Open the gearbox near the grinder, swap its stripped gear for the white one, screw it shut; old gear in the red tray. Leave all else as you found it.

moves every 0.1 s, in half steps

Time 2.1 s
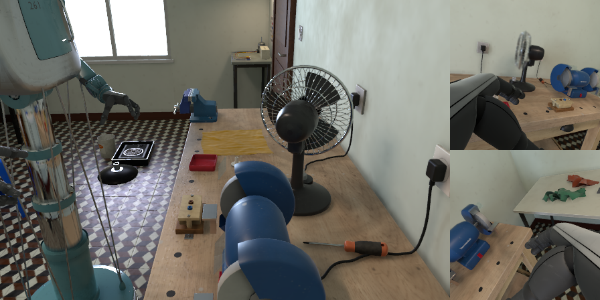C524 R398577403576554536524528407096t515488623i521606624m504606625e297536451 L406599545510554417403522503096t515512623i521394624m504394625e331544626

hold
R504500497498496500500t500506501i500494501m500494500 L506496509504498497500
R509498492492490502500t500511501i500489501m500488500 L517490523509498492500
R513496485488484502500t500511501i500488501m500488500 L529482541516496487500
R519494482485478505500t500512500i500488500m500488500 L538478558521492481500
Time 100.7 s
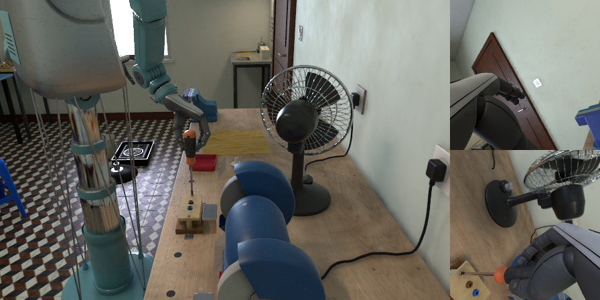C524 R475593468500588453600500501022t514528624i521564625m504567625e457487455 L399586675570567525450571451096t515512623i521394624m504394625e295549616

R487504497502418500500
R487504495500402502500
R486504493500392502500t504520494
R486504491500398502500
R488504492498436502500
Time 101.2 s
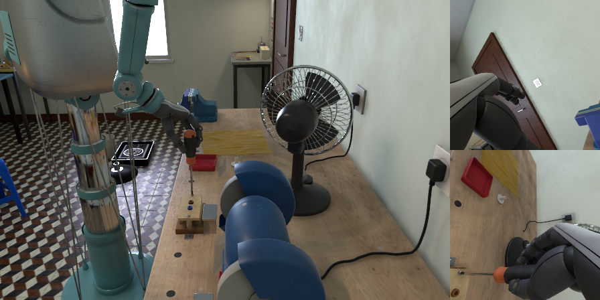C524 R473593468538588472560500580022t515528624i521564625m504567625e457480455 L399586675570567525450571451096t515512623i521394624m504394625e295549616

R495504495498476502500
hold
R500504498
R500504498500496502500
R499504496500472500500
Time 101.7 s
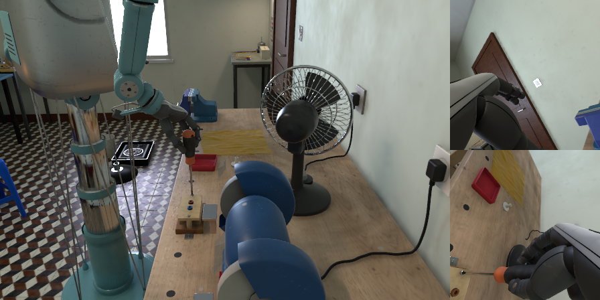C524 R473593468539589475553500585022t515528624i521564625m504567625e457480455 L399586675570567525450571451096t515512623i521394624m504394625e295549616

R498504492500446500500
R498504488500420500500
R497504486500400502500
R499504484500392502500
R501504484498400502500
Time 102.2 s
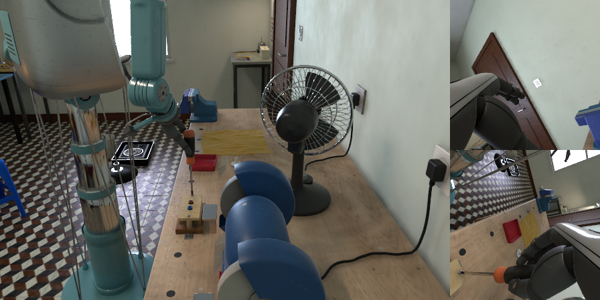C524 R473593467545588513474500596022t515528624i521564625m504567625e458481456 L399586675570567525450571451096t515512623i521394624m504394625e295549616

R500504488498436500500
R499504494498476500500
R500504498
hold
hold
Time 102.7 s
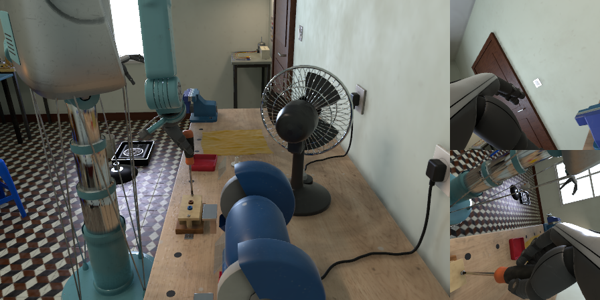C524 R472593466542589520456500590022t515528624i521564625m504566625e458482456 L398586675570567525450571451096t515512623i521394624m504394625e295549616

R502504498500494500500
R502504498500488500500
R502502498500480500500
R504498497500474500500
R504492497500474500500
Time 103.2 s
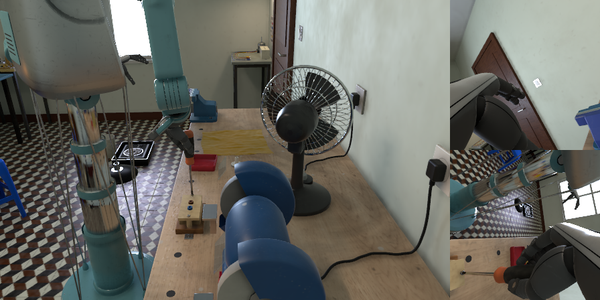C524 R473593466538589526444500583022t515528624i521564625m504566625e459483456 L399586675570567525450571451096t515512623i521394624m504394625e295549616

R504486497498478500500
R502478498498482500500
R500476500500488500500
R500486500
hold
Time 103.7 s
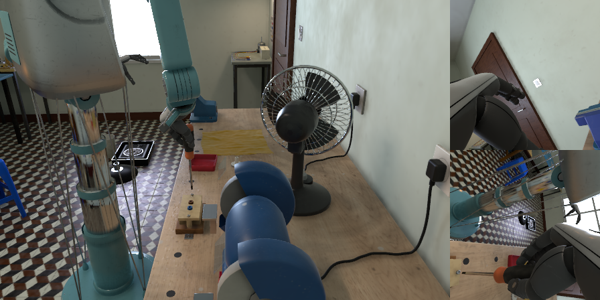C524 R473588465534589530433500574022t516528624i521564625m504566625e460480457 L399586675570567525450571451096t515512623i521394624m504394625e295549616

R500498500
hold
hold
R500496498502510500500
R501494494502524502500
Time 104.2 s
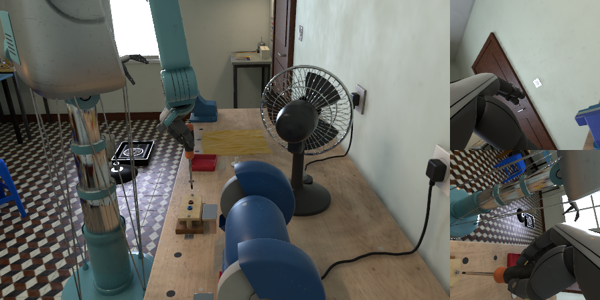C524 R473588465535589530435500576022t516528624i521564625m504566625e460480457 L399586675570567525450571451096t515512623i521394624m504394625e295549616

R498492490502548502500
R496490491500572500500
R496490491500592498500
R498492488500606498500
R501496484500614500500
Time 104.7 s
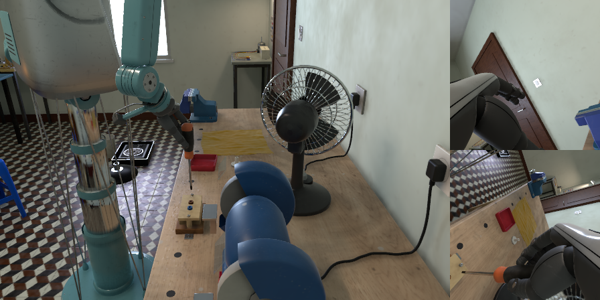C524 R473586462547589501500499600022t516528624i521564625m504566625e458475457 L399586675570567525450571451096t515512623i521394624m504394625e295549616

R505496483500614500500
R509496482500614500500
R511498482498614500500
R512500479498612498500
R514500479500610498500t501520494m501495499
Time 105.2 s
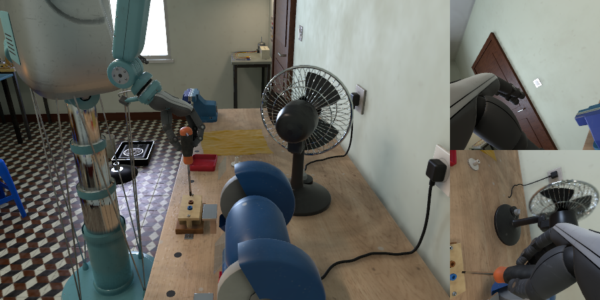C524 R474586454519588457592500539022t516528624i521564625m504566625e456473456 L399586675570567525450571451096t515512623i521394624m504394625e295549616

R516500476500610498500
R515502472498610500500
R516502470498610500500
R516504468500612498500
R516506466500604498500
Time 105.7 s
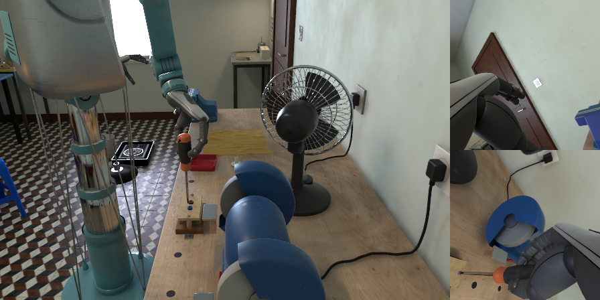C524 R475587446473588462581500442022t515528624i521564625m504567626e456476455 L399586675570567525450571451096t515512623i521394624m504394625e295549616

R512506469500594498500
R509506476498572498500
R505508485498548500500
R502510491500526500500
R502510498
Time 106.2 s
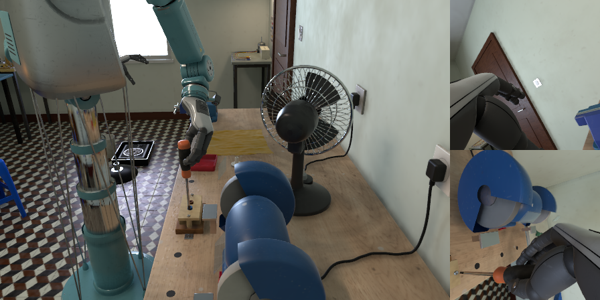C524 R476589442458588478545500411022t515528624i521564625m504567626e457482455 L399586675570567525450571451096t515512623i521394624m504394625e295549616

R500508500
hold
hold
hold
R498500502498474500500
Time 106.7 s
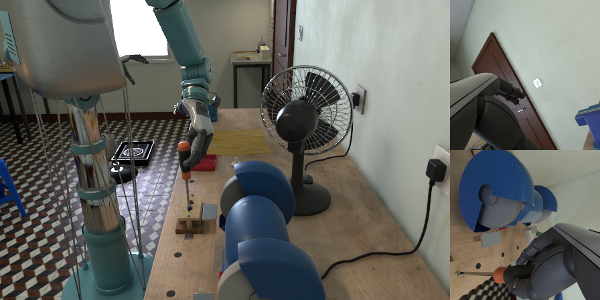C524 R476590442459588477547499412022t515528624i521564625m504567626e457483455 L399586675570567525450571451096t515512623i521394624m504394625e295549616

R497502507498446502500
R494504509498430502500
R493502507500424502500
R491500506500420500500
R491500504500418500500
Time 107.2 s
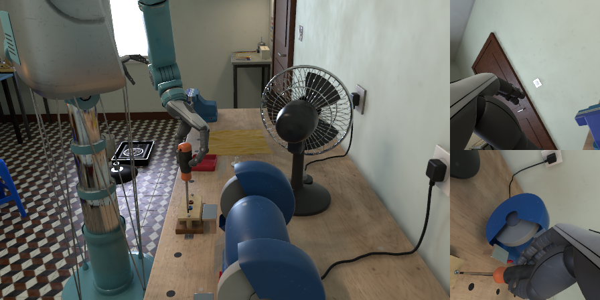C524 R475591443482587455592499461022t515528624i521564625m504567626e457480455 L399586675570567525450571451096t515512623i521394624m504394625e295549616

R491500504500420500500
R491502504502426500500
R493504504502450500500
R498506502500476500500
R502512502
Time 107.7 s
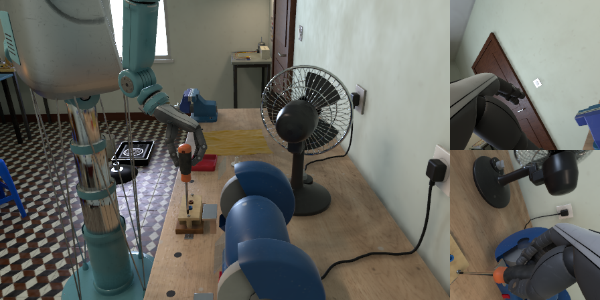C524 R474592443504587452600499506022t515528624i521564625m504567626e456479455 L399586675570567525450571451096t515512623i521394624m504394625e295549616

R502516500500498500500
R498512500500492500500
R494510501500480502500
R493508497500460502500t505520494m500493498
R493508495500442502500
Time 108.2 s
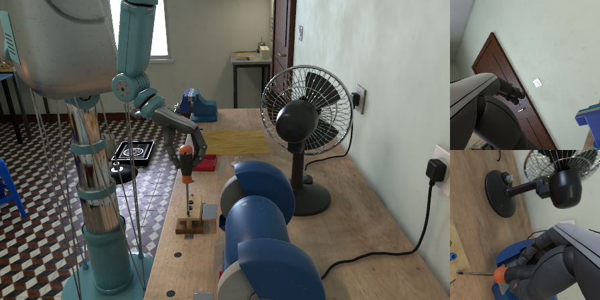C524 R474593443514587453596499528022t514528624i521564625m504567626e456481454 L399586675570567525450571451096t515512623i521394624m504394625e295549616

R489508496502424502500
R487508495502410502500
R488510490500404502500
R489510488500404502500
R491508487501404504500
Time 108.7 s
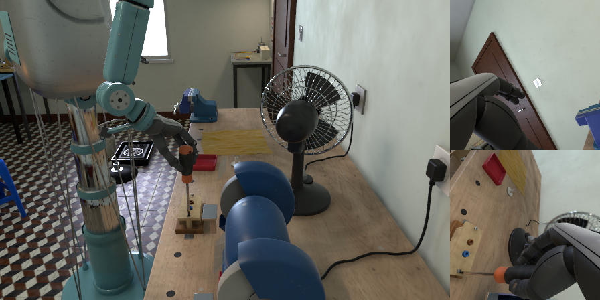C524 R473593443544587479544499590022t514528624i521564625m504567626e456485454 L398586675570567525450571451096t515512623i521394624m504394625e295549616

R493508487501404504500
R497510486500404502500
R499510486500406500500
R502510487500420500500
R504510491498440502500
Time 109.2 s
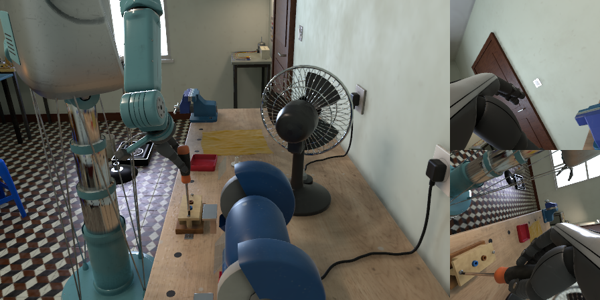C524 R472593441545588518465499594022t514528624i521564625m504566625e454495453 L398586675570567525450571451096t515512623i521394624m504394625e295549616

R505508497498466500500
R504510499500488500500
hold
hold
R502496502
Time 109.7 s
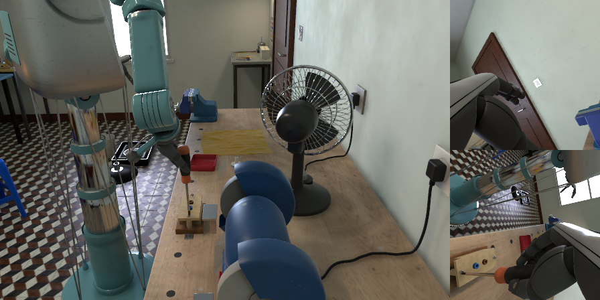C524 R472593441542588522456499590022t515528624i521564625m504566625e454497453 L398586675570567525450571451096t515512623i521394624m504394625e295549616

R502484502500504500500
R503480504500524500500
R500482508500548498500
R498488513500576498500
R501496514500600500500
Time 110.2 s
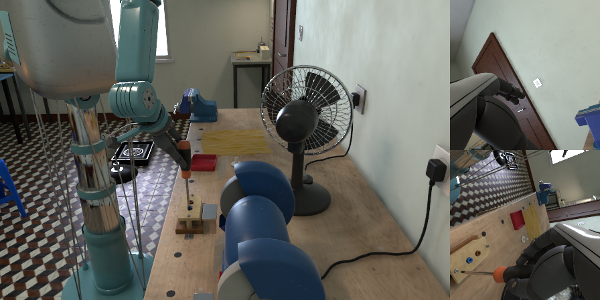C524 R472590442548588501498499600022t516528624i521564625m504566626e455488453 L399586675570567525450571451096t515512623i521394624m504394625e295549616

R503498514500610500500
R507498513500612500500
R508498511500612500500
R510498510500612498500
R512500508500608498500
